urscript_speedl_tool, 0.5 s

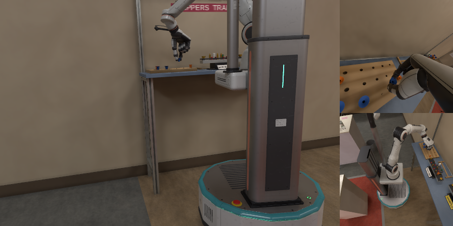R 69 -10 1751, 3 100 4, 59 -5 81, 4, tips 33 48 176, 31 89 180, 8 57 91, -14 54 84, -30 53 77. Base. Camera 934, -1 21 98, 100 5 0

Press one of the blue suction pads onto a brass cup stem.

speedl(in_tool([-0.143, 0.165, -0.064, 0.00, -0.01, 0.09]), a=5)
rq_move(255)
set_thumb([0.000, 0.000, 0.000])
set_index([0.000, 0.000, 0.000])
set_middle([0.000, 0.000, 0.000])
set_ring([0.000, 0.000, 0.000])
set_little([0.000, 0.000, 0.000])
set_base([0.000, 0.000, 0.000])
